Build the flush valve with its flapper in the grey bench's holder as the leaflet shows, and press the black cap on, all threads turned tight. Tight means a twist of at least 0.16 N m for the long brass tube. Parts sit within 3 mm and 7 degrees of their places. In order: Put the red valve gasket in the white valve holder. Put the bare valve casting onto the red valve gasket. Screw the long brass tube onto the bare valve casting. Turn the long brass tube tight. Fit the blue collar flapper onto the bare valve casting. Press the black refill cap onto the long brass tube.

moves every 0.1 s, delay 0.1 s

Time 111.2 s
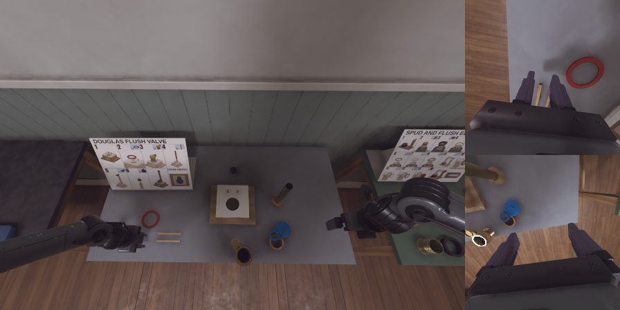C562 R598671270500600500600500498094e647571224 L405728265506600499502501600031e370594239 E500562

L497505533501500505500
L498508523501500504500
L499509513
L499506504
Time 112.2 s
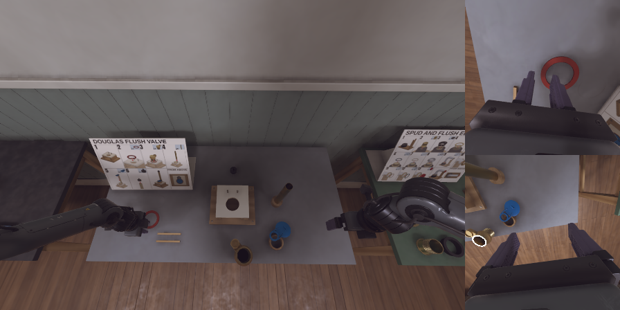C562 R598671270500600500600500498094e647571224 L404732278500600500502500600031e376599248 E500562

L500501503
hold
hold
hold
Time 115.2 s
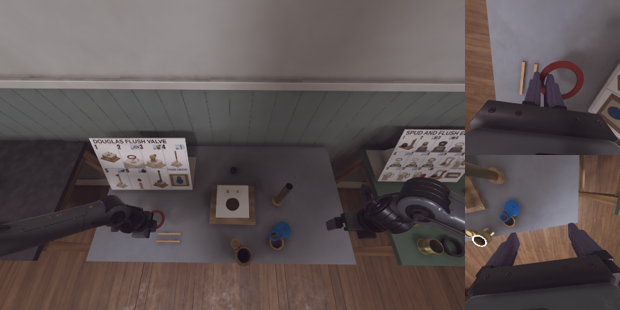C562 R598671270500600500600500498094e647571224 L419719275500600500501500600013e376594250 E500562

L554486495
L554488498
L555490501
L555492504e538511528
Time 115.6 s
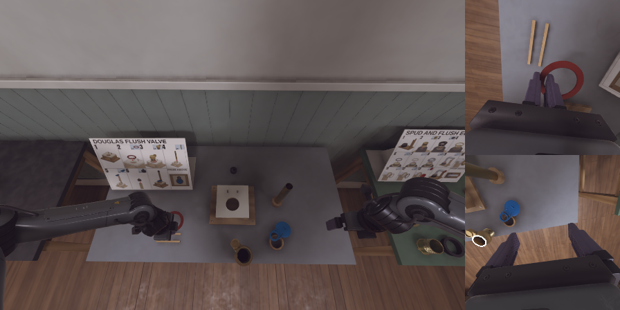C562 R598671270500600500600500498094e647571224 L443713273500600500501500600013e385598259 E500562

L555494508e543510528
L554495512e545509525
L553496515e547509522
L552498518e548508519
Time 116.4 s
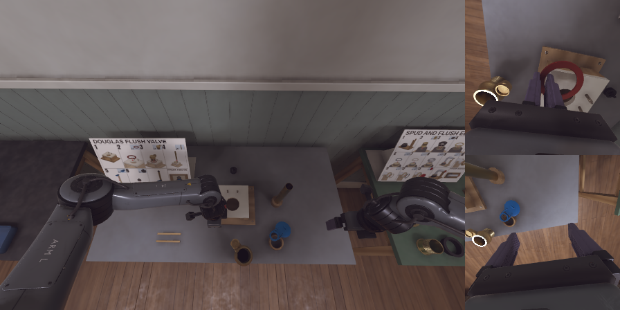C562 R598671270500600500600500498094e647571225 L490710285500600500501500600013e426606277 E500562

L529514517
L515515509
L505510503
L502503501
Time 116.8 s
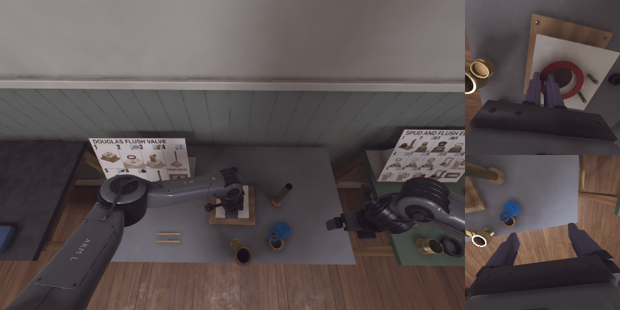C562 R598671270500600500600500498094e647571225 L503716292499600499501501600013e442609277 E500562

hold
hold
L499504500
L499506500
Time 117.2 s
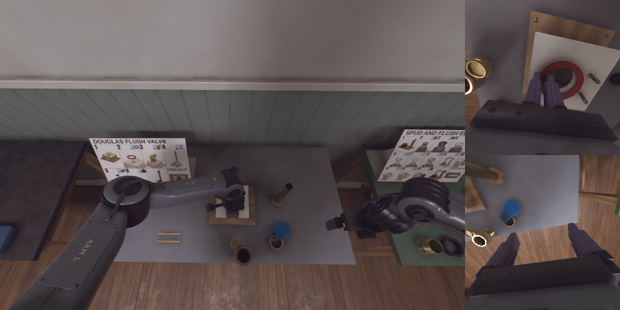C562 R598671270500600500600500498094e647571224 L504717292500600500501500600013e442610277 E500562

L500504499
hold
hold
L500501500500500500519
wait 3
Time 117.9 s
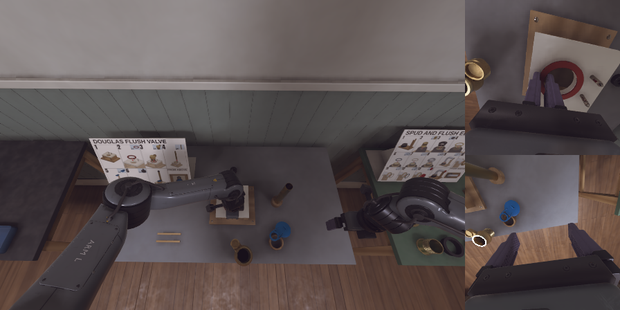C562 R598671270500600500600500498094e647571224 L504718292500600500501500600013e443610276 E500562

hold
hold
hold
hold
R491497499500498500474 L499490500
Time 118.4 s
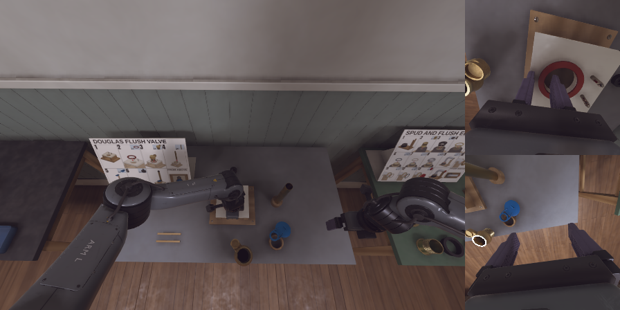C562 R598671270500600500600500498094e647571224 L503718292500600500501500600032e443611276 E500562

R480496497500495500500 L495480499
R468501496500486500500 L481475495e474485507
R459509494500477500500 L467476490
R454514494500471500500 L456478487
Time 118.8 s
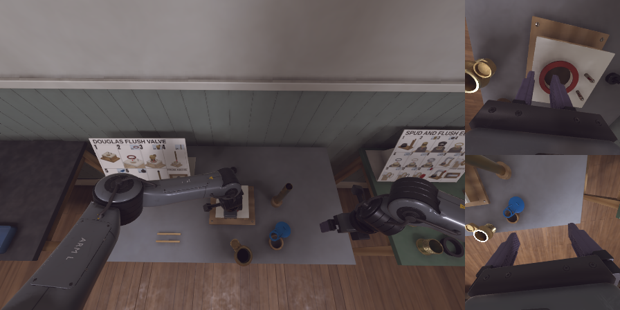C562 R590670269500600500600500509089e645571230 L500711291500600500501500600032e437607278 E500562

R454516494500468500500 L453481486
R456517494500467500500 L451483485
R456518494500467500500e467513544 L451485484e450484488
R456519494500467500500e462514543 L450487484
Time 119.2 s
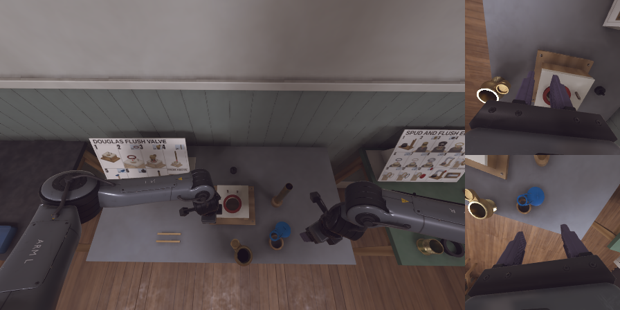C562 R570677266500600500585500553068e635577250 L480702285500600500501500600032e414601276 E500562

R457519494500467500500e459516539 L450487485
R457520494500467500500e458519534 L449488484
R457521494500467500500e456519530 L449489484
R457521495500467500500e453519526 L449491485
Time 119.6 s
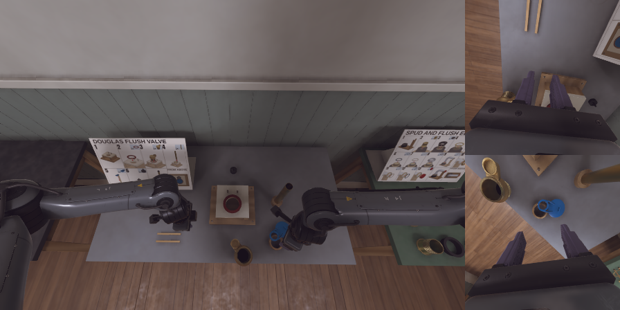C562 R551685264500600500547500588068e617584268 L458696278500600500501500600032e393593268 E500562

R458522495500466500500e453518522 L449492485
R458523494500466501500e453517517 L448493484
R459523494500467501500 L449495484
R460524494500467500500 L449499484
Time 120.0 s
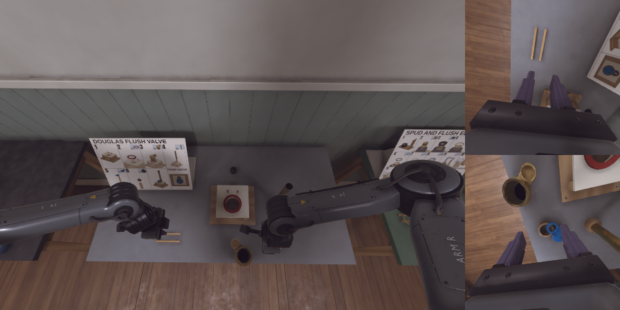C562 R532695261500600500497500600068e596592278 L435693272500600500501500600032e374586251 E500562

R460525495500468500500 L453503485
R462527495500470500500 L465507489
R466528495501475500500 L478511494
R477525497501484501500 L490508497
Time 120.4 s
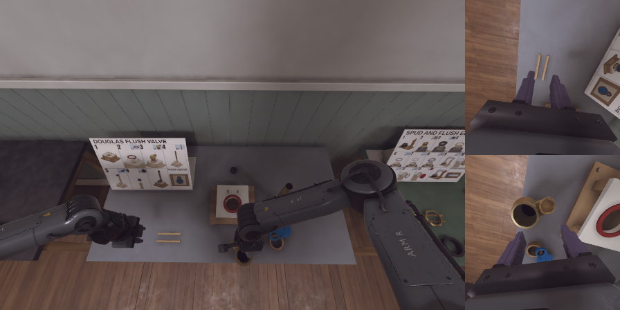C562 R514707259500600500451500587068e574599281 L415694266500600500501500600032e364581234 E500562

R487519498500493501500
R495510500 L501500501
hold
hold
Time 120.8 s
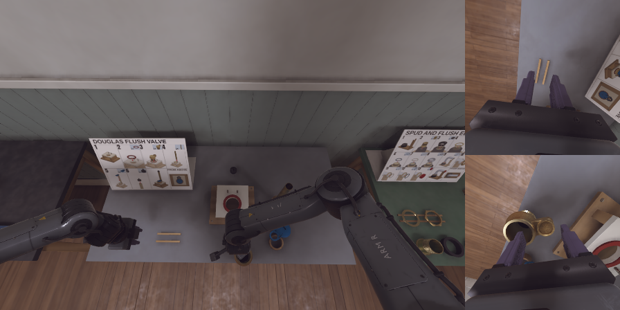C562 R507715258500600500438499579068e566604279 L413696265500600500501500600032e363582232 E500562

hold
R501510500
R502520499
R501522498
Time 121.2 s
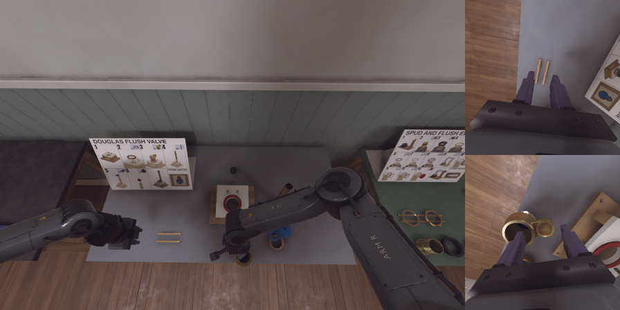C562 R507717258499600501439499579068e566605279 L413696265500600500501500600032e363582232 E500562

R500518500
R500510501
R500503500
hold
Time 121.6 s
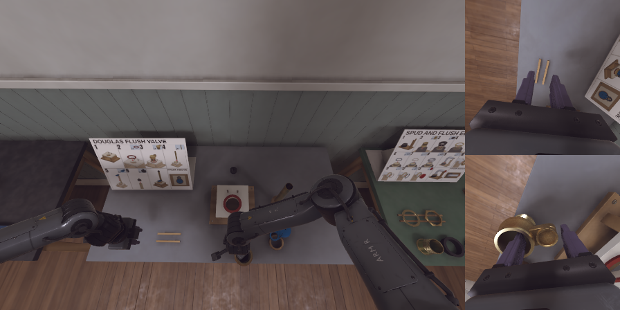C562 R508725258500600500439499579068e564609277 L413696265500600500501500600032e363582232 E500562

hold
R500500500500500500460
R500500500500500500460
R500500500500500500460
hold
R500500500500500500460
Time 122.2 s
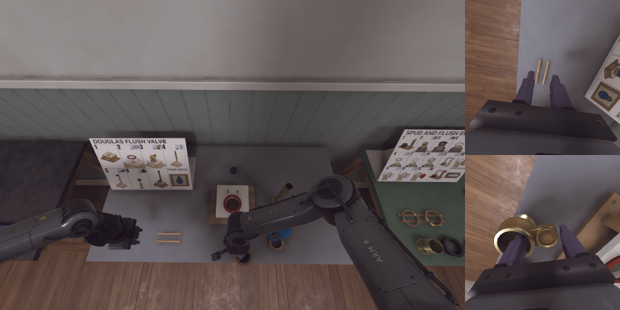C562 R508725258499600500438499579057e564609276 L413696265500600500501500600032e363582232 E500562

R500500500500500500460
R500500500500500500490
R500500500500500500490
R500500500500500500490
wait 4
R500490500
R500479501
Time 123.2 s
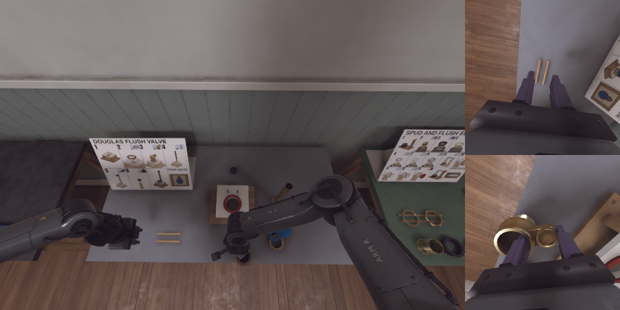C562 R508725258500600501439499579053e564609276 L413696265500600500501500600032e363582232 E500562

R499470509499502499500
R499467518499506499500
R498468530500511500500
R498471539500515500500
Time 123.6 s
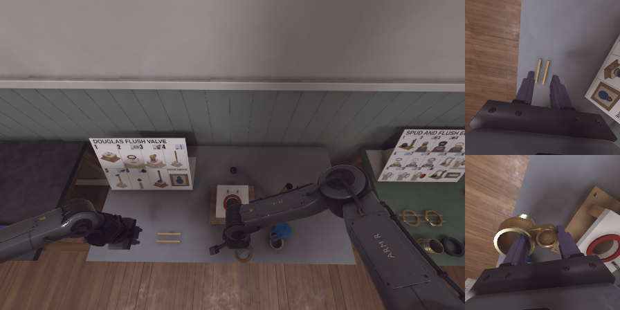C562 R507712263500600501444499583053e567603280 L413696265500600500501500600032e363582232 E500562

R497475544500517500500
R496478545500517499500
R497480546499517499500
R496481547500517500500
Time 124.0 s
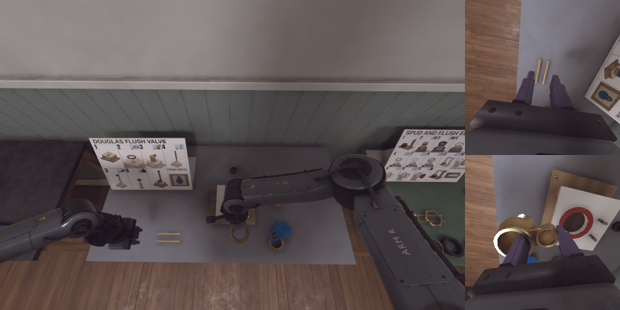C562 R506702282500600501467499594053e569595283 L413696265500600500501500600032e363582232 E500562

R497484548500517500500
R496488547500517500500
R496494546500515500500
R497501540500513500500
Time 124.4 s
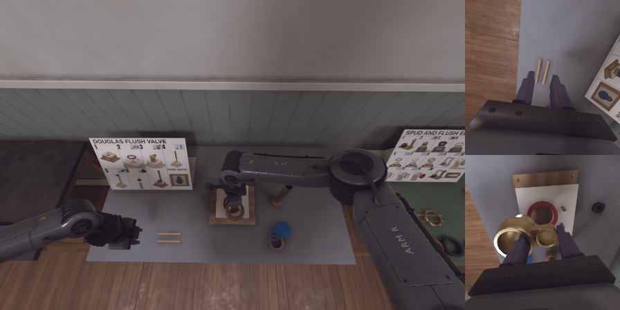C562 R505697303500600501492499600053e567592284 L413696265500600500501500600032e363582232 E500562

R498508526500508500500
R499511512
R500507503
hold
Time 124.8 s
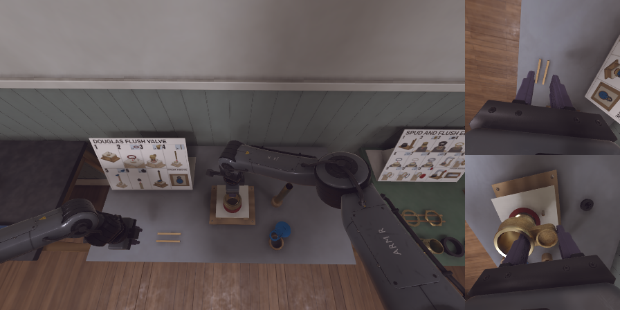C562 R504701313500600501502499600053e560594283 L413696265500600500501500600032e363582232 E500562

R500499500
R500499500499500500500
hold
hold
R500502500499500500500
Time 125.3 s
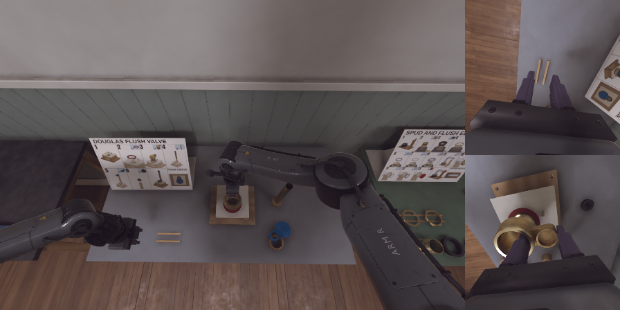C562 R504701313500600501502499600053e560594283 L413696265500600500501500600032e363582232 E500562

R500506500
R500507500
R500506500499500500500
R500510500
